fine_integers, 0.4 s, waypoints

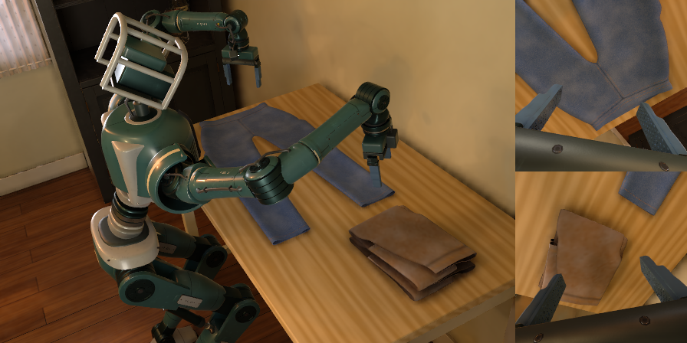R 492 -453 1022, 16 0 -99, 74 66 12, 97. L 415 206 1013, 0 0 -100, -67 75 0, 97. Base. Camera -189 -1351 1834, 30 76 -58, 90 -43 -10
49220,-45316,102208,12352,27295,969,9661,41482,20555,101306,-11187,29352,-57,9661,0,0,0

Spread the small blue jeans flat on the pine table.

50546,-43277,101140,16115,25582,1113,9638,43152,21591,100171,-15568,27181,-93,9638,-61,8,0
